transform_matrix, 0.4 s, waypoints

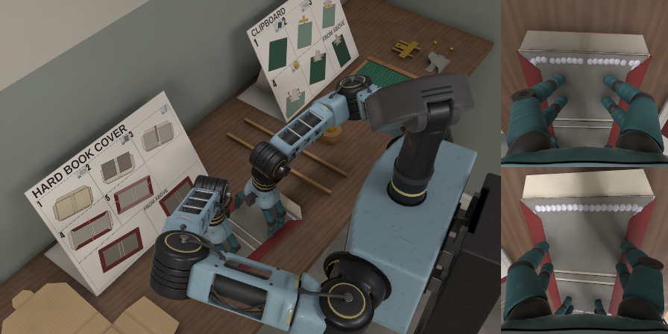R 397 -106 28, 11 -3 -99, -96 25 -12, 100, tips 19 -57 132, 19 58 132, -19 58 132, -19 -59 132. L 441 36 17, 0 0 -100, 97 -23 0, 52, tips 19 34 131, 19 -34 131, -19 -35 131, -19 35 131. Base. Camera -27 714 1205, 32 -59 -74, -88 -48 0
right matrix: -0.255 -0.960 0.113 0.397 -0.967 0.253 -0.026 -0.106 -0.004 -0.116 -0.993 0.028; gripper: 0.100; thumb: 0.019 -0.057 0.132; index: 0.019 0.058 0.132; middle: -0.019 0.058 0.132; ring: -0.019 -0.059 0.132
left matrix: 0.230 0.973 -0.004 0.441 0.973 -0.230 -0.002 0.036 -0.003 -0.003 -1.000 0.017; gripper: 0.052; thumb: 0.019 0.034 0.131; index: 0.019 -0.034 0.131; middle: -0.019 -0.035 0.131; ring: -0.019 0.035 0.131
base: 0.000 0.000 0.000

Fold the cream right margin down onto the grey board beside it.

right matrix: 0.257 -0.959 0.120 0.392 -0.966 -0.255 0.035 -0.130 -0.003 -0.125 -0.992 0.043; gripper: 0.070; thumb: 0.019 -0.041 0.131; index: 0.019 0.042 0.131; middle: -0.019 0.042 0.132; ring: -0.019 -0.044 0.132
left matrix: 0.231 0.973 -0.002 0.440 0.973 -0.231 0.001 0.036 0.001 -0.002 -1.000 0.013; gripper: 0.055; thumb: 0.019 0.035 0.131; index: 0.019 -0.036 0.131; middle: -0.019 -0.036 0.131
